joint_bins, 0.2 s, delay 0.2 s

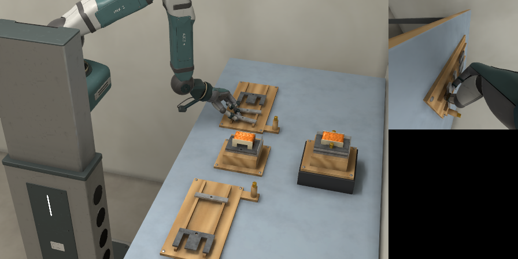R joints 56 58 121 -58 -63, 340 -455 26, -14 -75 -65, 98 -18 0, 3, tips 16 33 124, 16 58 125, 7 44 68. Torso joints 739. Base. Camera -1238 -782 1082, 79 24 -57, 29 -96 0

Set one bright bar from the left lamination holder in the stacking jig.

120 123 123 137 129 0 128 128 128 128 128 128 128 128 126 128 128 128 128
